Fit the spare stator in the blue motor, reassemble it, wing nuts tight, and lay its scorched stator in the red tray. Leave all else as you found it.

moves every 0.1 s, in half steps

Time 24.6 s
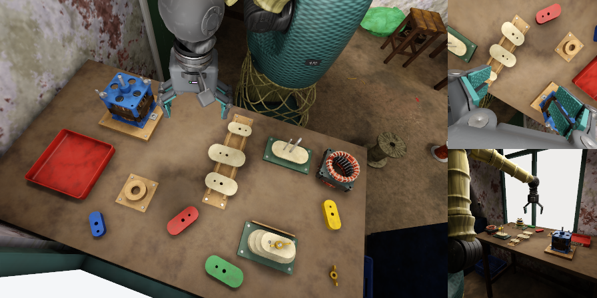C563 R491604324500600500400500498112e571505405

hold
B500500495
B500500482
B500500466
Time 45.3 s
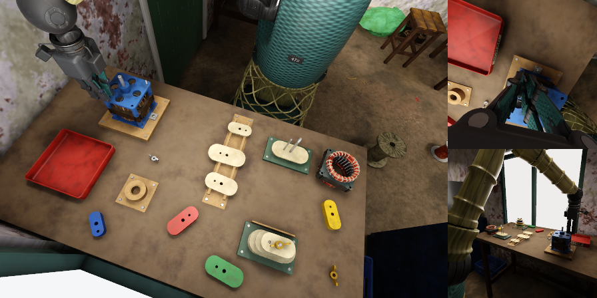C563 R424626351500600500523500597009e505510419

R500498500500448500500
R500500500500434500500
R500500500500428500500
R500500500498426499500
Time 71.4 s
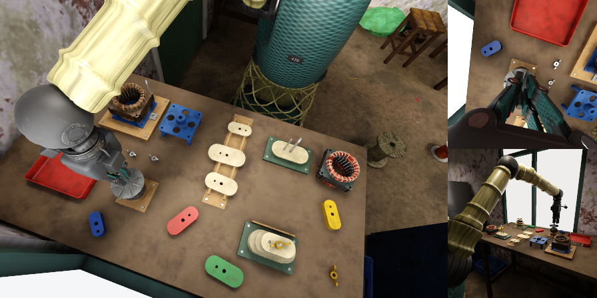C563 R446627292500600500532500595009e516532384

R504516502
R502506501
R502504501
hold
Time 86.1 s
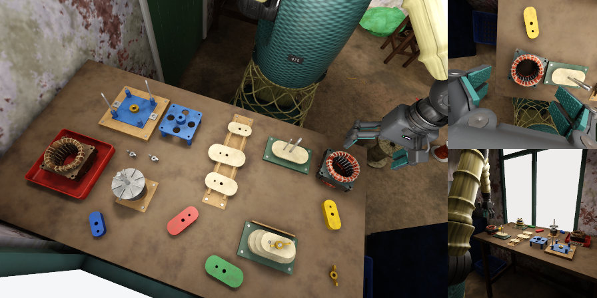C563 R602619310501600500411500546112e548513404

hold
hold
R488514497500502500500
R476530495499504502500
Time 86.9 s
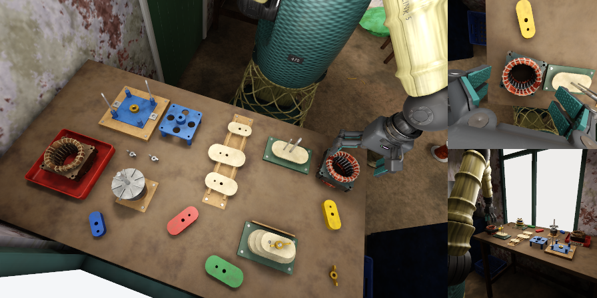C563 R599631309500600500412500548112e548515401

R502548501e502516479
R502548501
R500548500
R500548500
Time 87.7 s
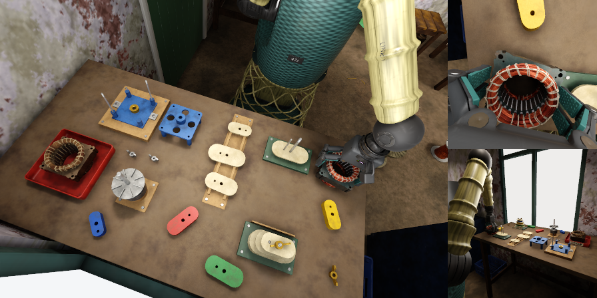C563 R599652309500600500412500548112e551522393

R500520500
hold
hold
R500498500500500500460
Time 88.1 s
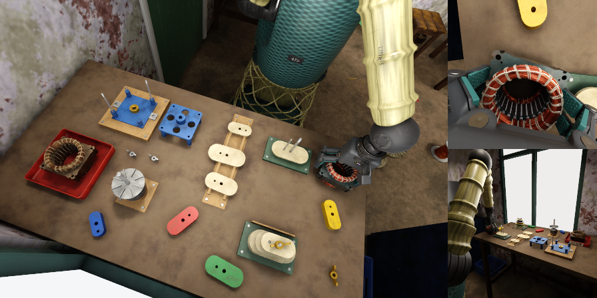C563 R599654309500600500412500548112e552523391

R500500500500500500460
R500500500500500500460
R500500500500500500460
R500500500500500500490
R500500500500500500490
R500500500500500500490
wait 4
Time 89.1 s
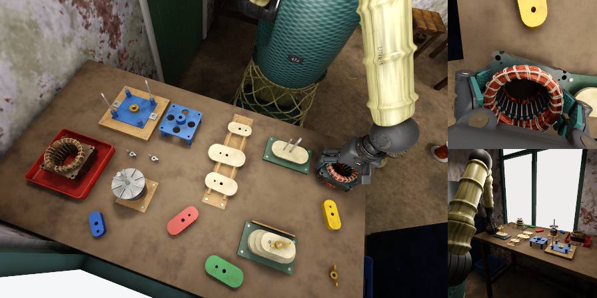C563 R599654309500600500412500548101e552523391

R500480500
R500456500e489484517
R501424498e482474527
R500398500e481470536
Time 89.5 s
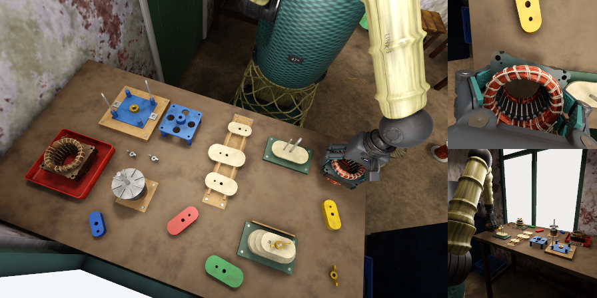C563 R599644309500600500412500548101e550520394

R502392501
R502396501
R503402499
R502410501
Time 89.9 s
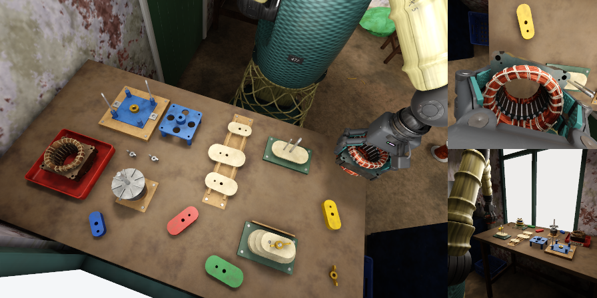C563 R599624309500600500412500548101e547514403

R500430500
R500452500
R500474500e492498503
R500486500
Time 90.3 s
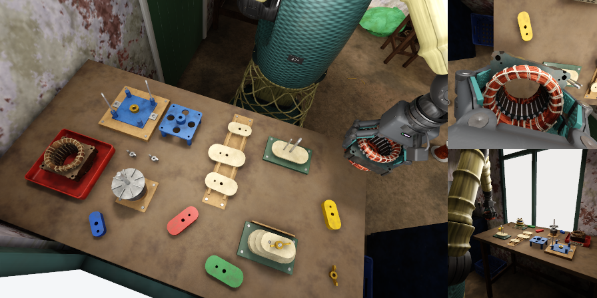C563 R599616309500600500412500548101e546512406

hold
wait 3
R501490503
hold
R501492503
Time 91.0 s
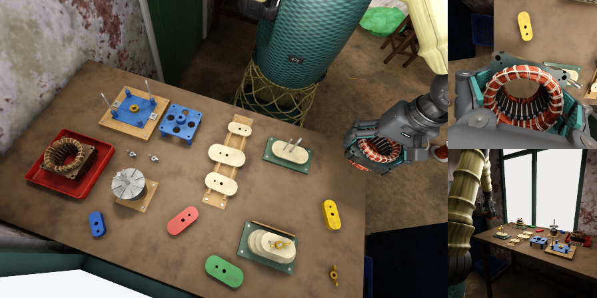C563 R599616309500600500412500548101e546512406

hold
hold
hold
B500500496
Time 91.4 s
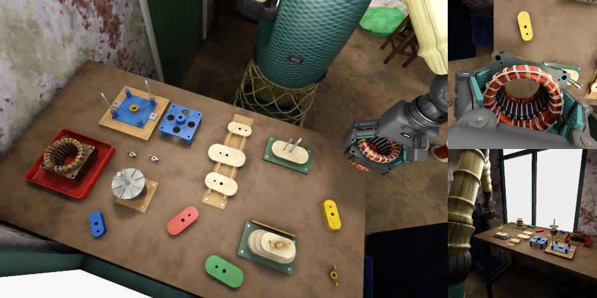C563 R599616309500600500412500548101e546512406

B500500484
B500500468
B500500452
R495490502 B500500441
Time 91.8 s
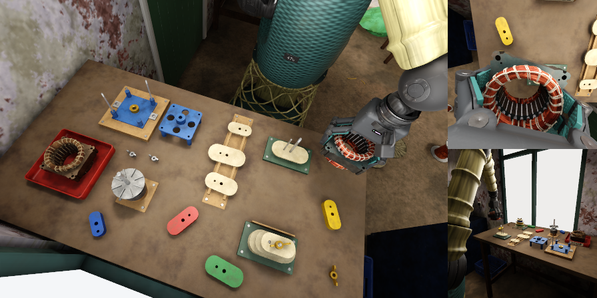C563 R580616310500600500418500558101e540512411

B500500434
B500500433
B500500435
B500500441
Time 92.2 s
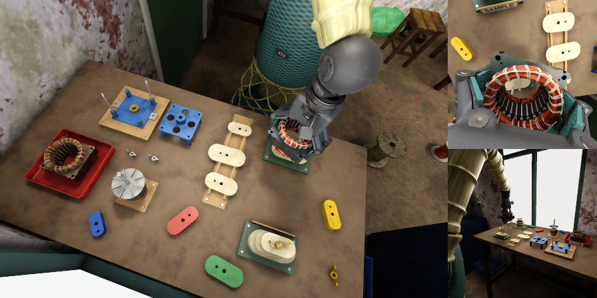C563 R548616317500600500431500573101e528512424

B500500453
B500500467
R504490500 B500500483
R507490499
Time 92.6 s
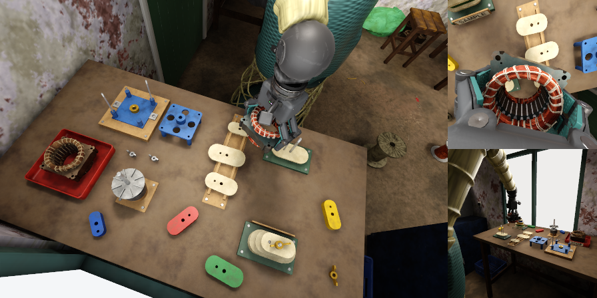C563 R535616322500600500438500578101e524512432

hold
R502492501
hold
hold
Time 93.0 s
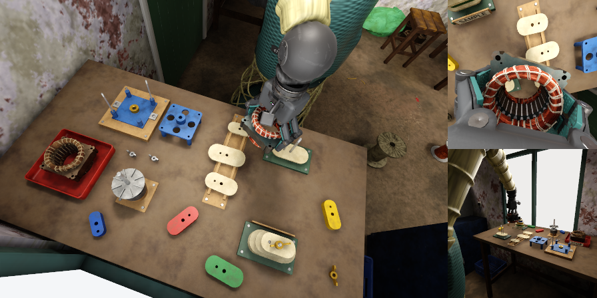C563 R536616322500600500438500578101e524512432

hold
R489490506500504500500
R471490512500508500500
R449488520500514500500
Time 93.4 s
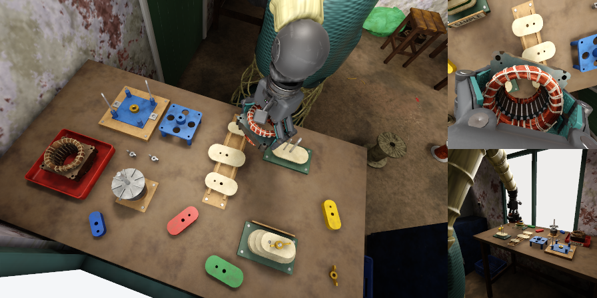C563 R532616323500600500441500581101e523511433

R429488527500520500500
R415486533500526500500
R406488535500528500500e469490533
R403486536499528502500e467492532
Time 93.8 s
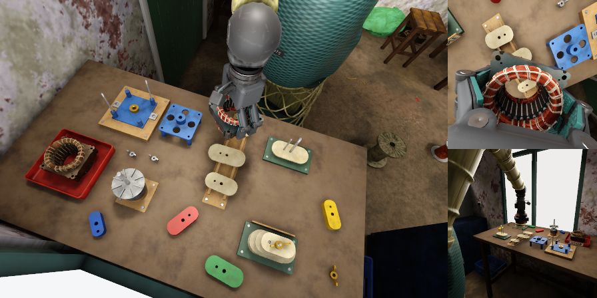C563 R512616330501600500458500591101e518509439

R403488536499528502500
R405488537500528500500
R406488535500528500500
R404488534499528502500
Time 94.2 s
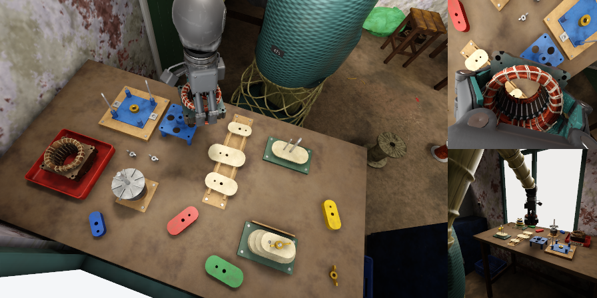C563 R491615338501600500479501598101e511508446

R403486536501528503500e476498521
R403486536501528503500e473500519
R403488536499528502500
R406488535500528500500
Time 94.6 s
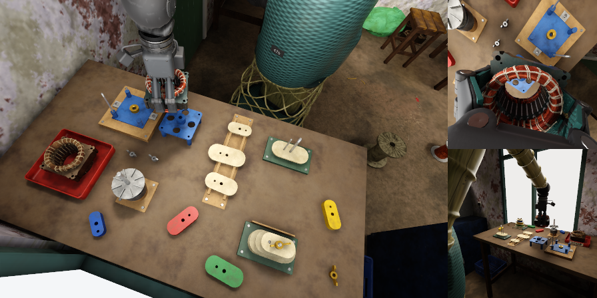C563 R469615346501600500501500600101e505508450

R406486535500528500500
R404488534499528502500e474506511
R406488535501528503500e472508510
R415488533501526503500
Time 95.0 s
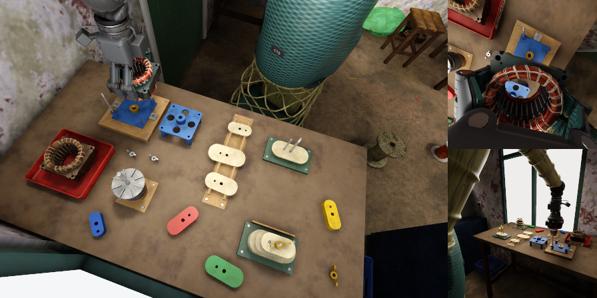C563 R448614354501600500522500598101e499510453

R431492526499522502500
R455506516499514502500
R475522509500506500500
R492530503500502500500
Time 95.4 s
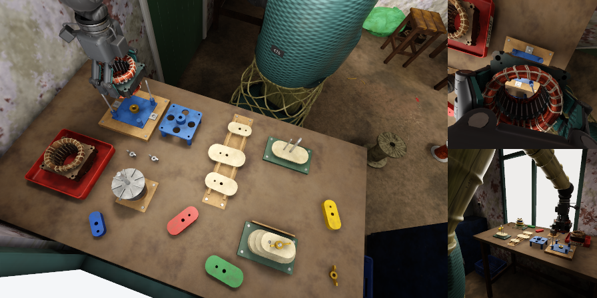C563 R439619357501600500531500595101e494512453

R502526501
R504508500
hold
hold
R502490501
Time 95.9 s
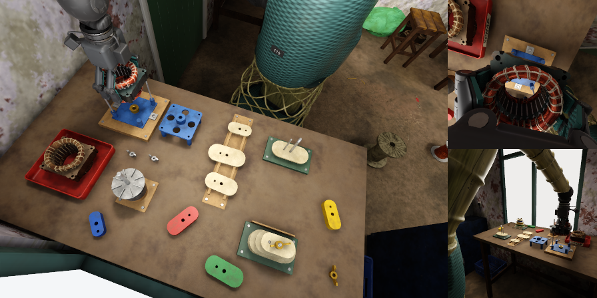C563 R439623357500600500531500595101e494513451

hold
hold
hold
R504488500
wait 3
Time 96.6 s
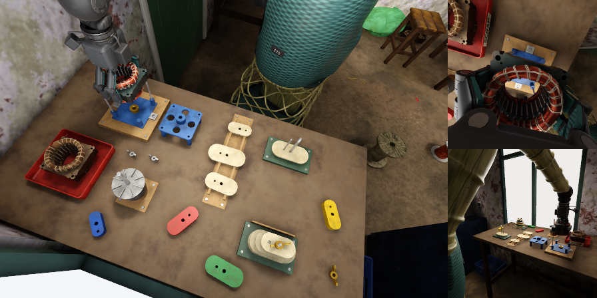C563 R439622357500600500531500595101e494512451

R498490506500502500500
R494490510
R494490509500502500500
hold
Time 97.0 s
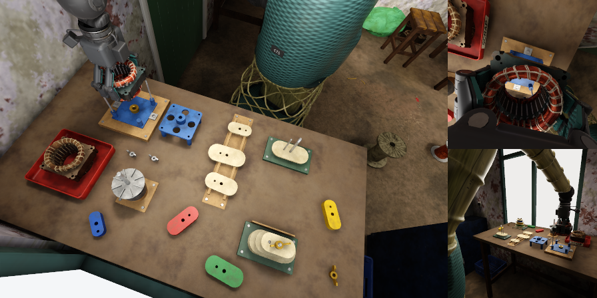C563 R438623359501600500532500595101e494512452

hold
hold
R504492500
R505494498499498502500
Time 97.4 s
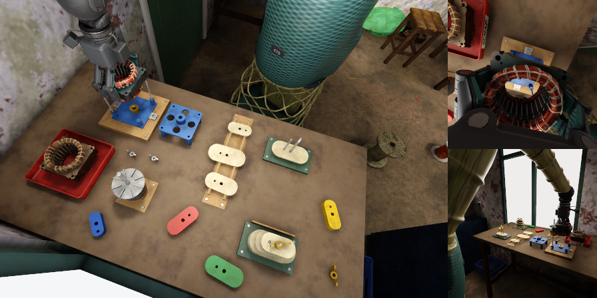C563 R438623358500600500532500595101e494512451

R503498499
R502502501500500500500
R502506501e490506498
R502506501
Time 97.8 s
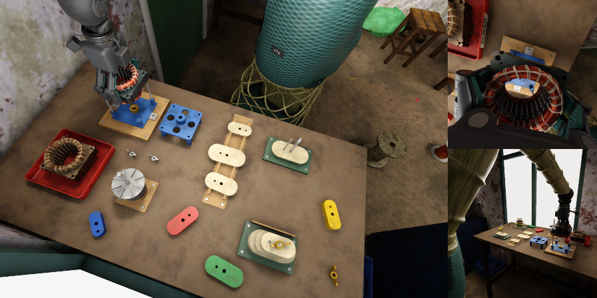C563 R438626358500600500532500595101e493513451

R502504501
R502500501
R502498501
hold
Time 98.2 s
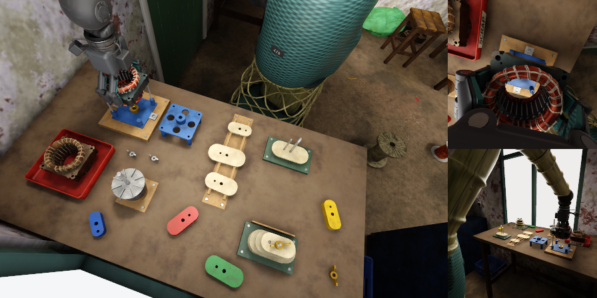C563 R438628358500600500532500595101e492514450

hold
hold
hold
R502510501
R502530501
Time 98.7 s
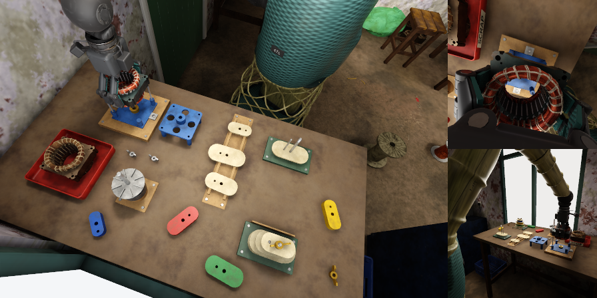C563 R438630358500600500532500595101e492514450

R502542501
R502542501
R504542502
R503542499e483516482
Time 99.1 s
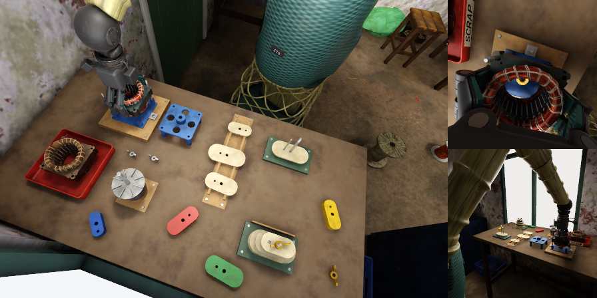C563 R438642358500600500532500595101e490517445

R503536499e484516485
R502528501e488512487
R502512501e494506493
hold
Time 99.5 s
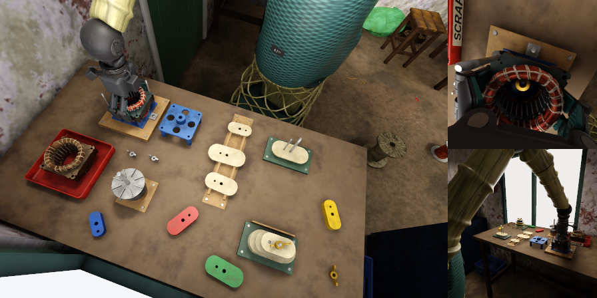C563 R438647358500600500532500595101e487520443

hold
R502502501500500500511
R502500501
R502498501
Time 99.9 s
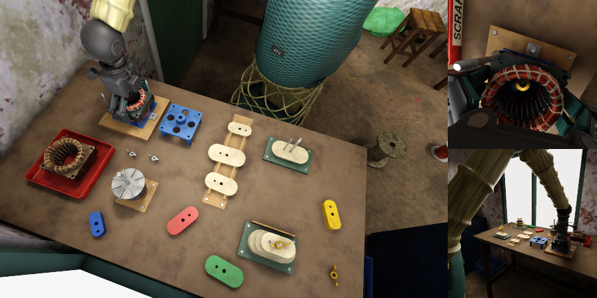C563 R439647358500600500532500595112e487520443

hold
hold
hold
hold
R500498500
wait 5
R500500500
hold
hold
R500480500
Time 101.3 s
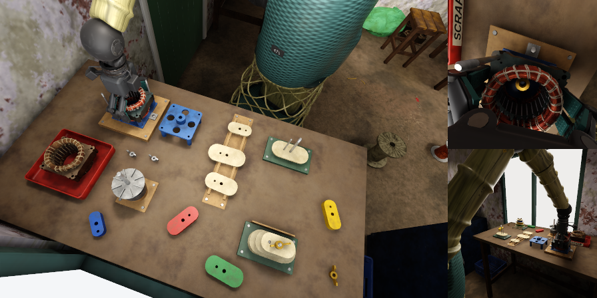C563 R438647358500600500532500595112e487520443

R500454500
R500428500
R501412498e519474532
R502408494e520476530
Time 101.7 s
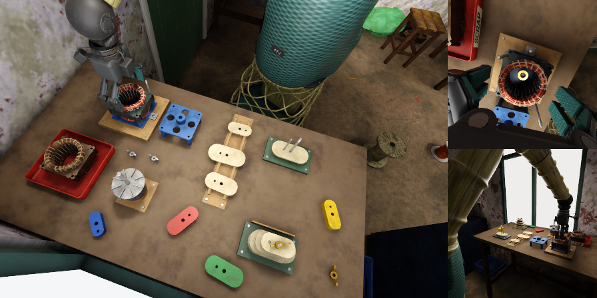C563 R438631358500600500532500595112e491515448

R503414488500500500460e520482519
R504432463500500500460e516496493
R508454438500500500460e509510467
R510476418502500501460e506524444
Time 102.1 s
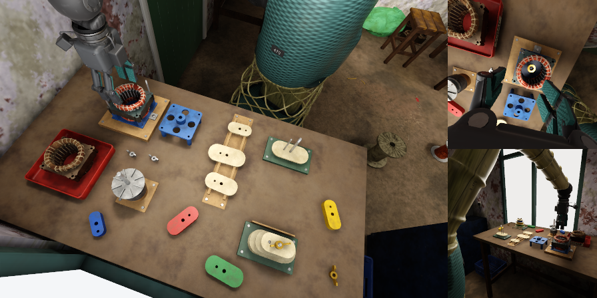C563 R439617348500600500532500595071e494514447

R512484406502500501460
R514486402500500500460
R515488400498500499460
R512490401498500499461
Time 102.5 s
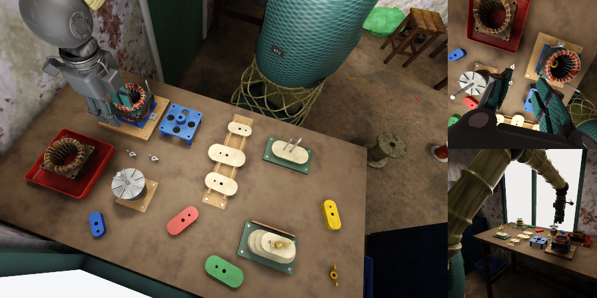C563 R442614327500600500532500595035e495522431

R512490401
R514494398
R513496399
R512500406499498502500
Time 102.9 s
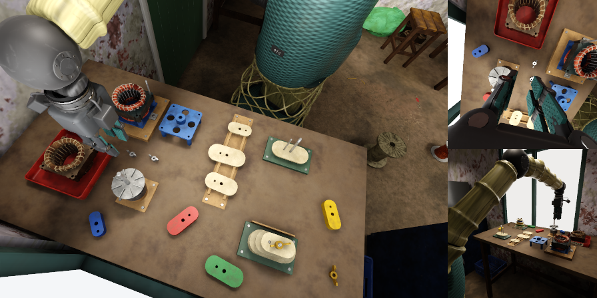C563 R444612305500600501532499595030e496535414

R511502416
R509502435
R507504457
R504502480
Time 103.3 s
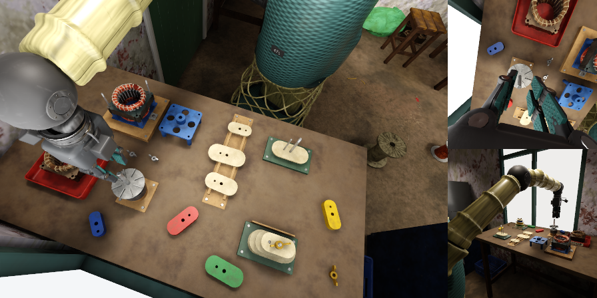C563 R446613293500600501531499595030e496548402

hold
hold
hold
R497512501
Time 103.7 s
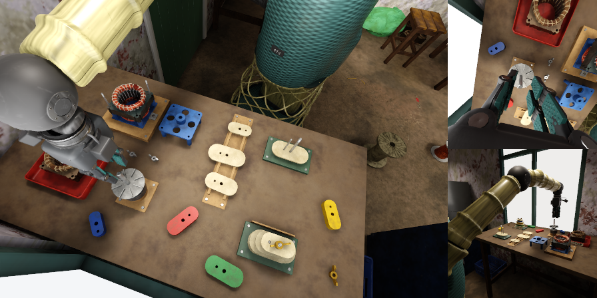C563 R446613292500600500531500595030e496549402

R495528502
R495536502
R498538499e488506502
R500536500e488506502
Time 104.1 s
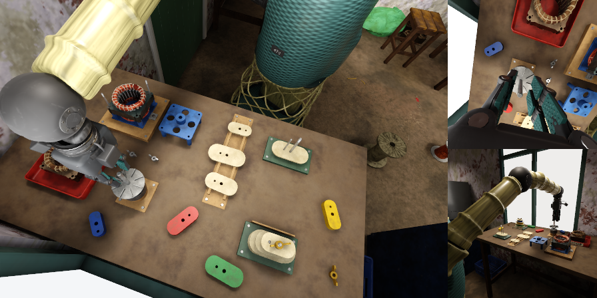C563 R445621293500600500532500595030e495550402

R499536502e494504500
R500532500e498504499
R500524500e498504499
R500516500e500504500
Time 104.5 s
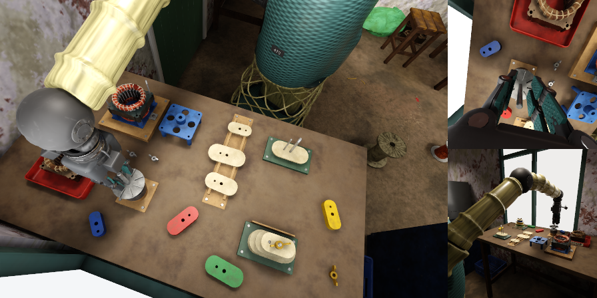C563 R445628293500600500531500595030e494551401

hold
hold
R502498501498500499470
hold
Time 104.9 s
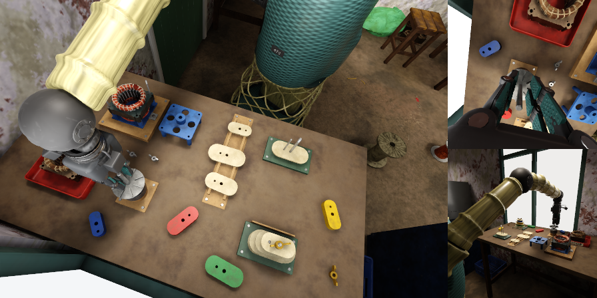C563 R445628293500600499532501595016e494551401

R500498500500500500500
hold
hold
hold
R500474500
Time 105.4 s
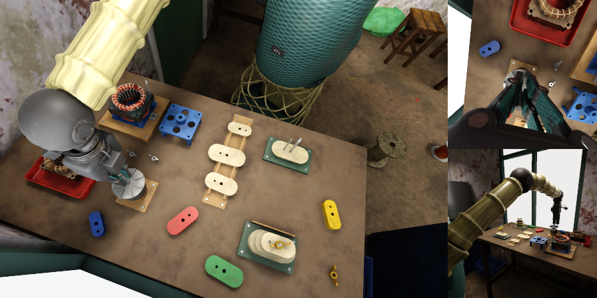C563 R445628293500600500531500595009e494551401

R499448502
R499418513
R497402529
R491406555
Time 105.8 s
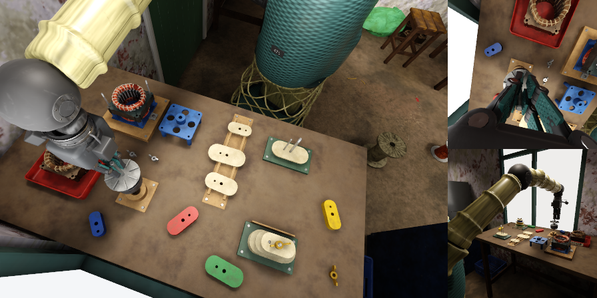C563 R445614295500600500531500595009e495546405

R487424579
R486436592
R485438595
R485444595e496436585
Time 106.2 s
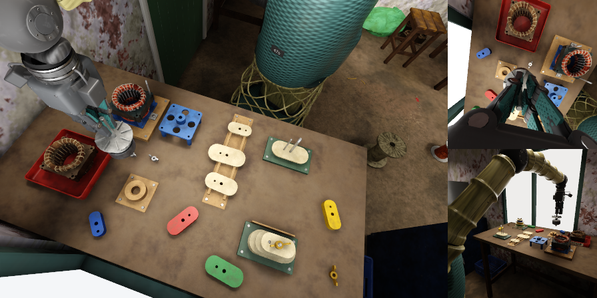C563 R442602312500600499531501595009e496529421

R483450599
R484462604
R483470605
R483482605
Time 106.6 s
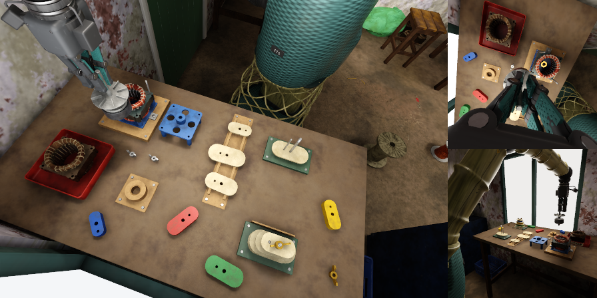C563 R438593336500600499531501595009e497516440

R483492605
R486498594e493470575
R488506577
R492528546
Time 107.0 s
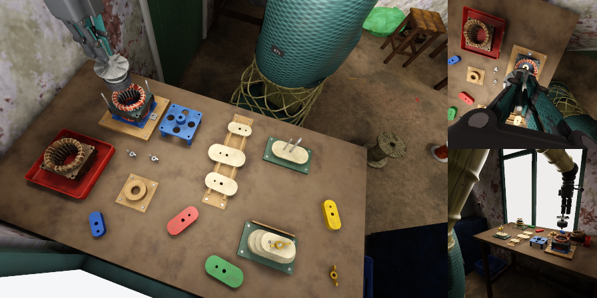C563 R434593357499600499531501595009e496509457

R497548518
R500548504
R502536501
R502514501
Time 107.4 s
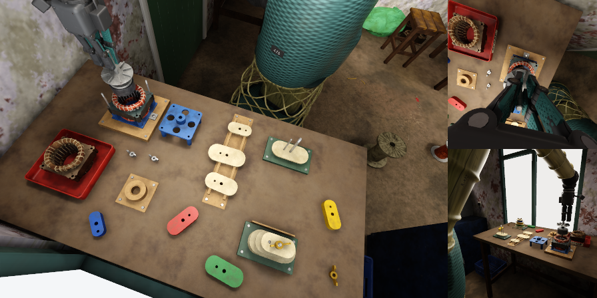C563 R434604359500600500531501595009e495510457

R502500501
hold
R502494501
R502496501
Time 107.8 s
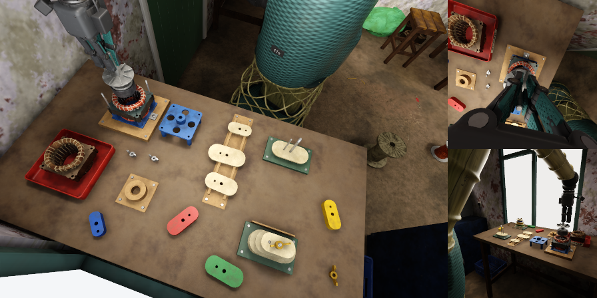C563 R434605359500600500531500595009e495510457

R502510501
R504524502e490506498
R504534502e487508495
R502534501e488508493
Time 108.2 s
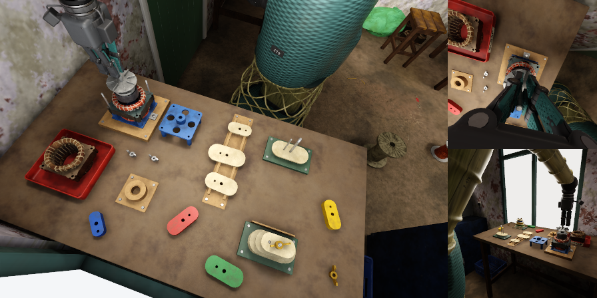C563 R434612360500600500531500595009e493511456

R502534501e489508491
R502534501e489508489
R502534501e489508489
R502532501e491508490
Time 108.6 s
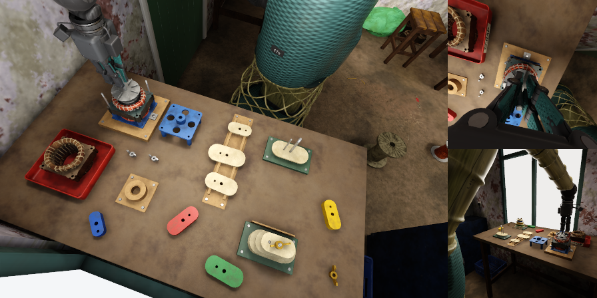C563 R434621359500600500531500595009e491512454

R502526501e490508492
R502520501e492508493
R502510501e495504496
Re496502498
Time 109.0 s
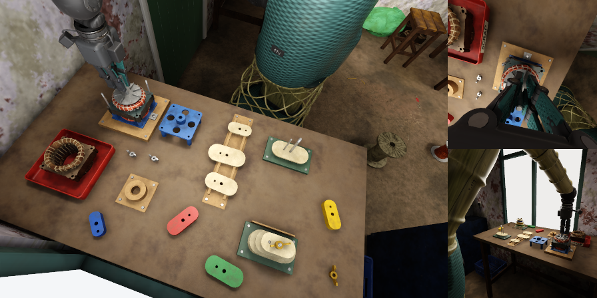C563 R434624360500600499531501595009e490514453

hold
hold
R502504501500502500520
R502500501
